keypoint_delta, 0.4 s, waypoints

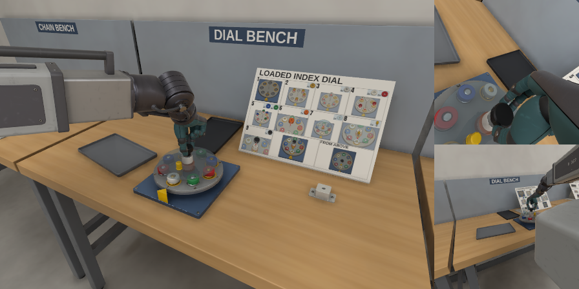R -96 378 648, -1 100 -1, 15 1 99, 30, tips 15 24 122, 24 70 123, 6 68 123, -8 28 64, -17 31 56. Base. Camera 494, -1 50 87, 100 3 0

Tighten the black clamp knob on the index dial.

R498499500481500530523499472t504530488i498484497m500487495r500500498l500500501 B500500500
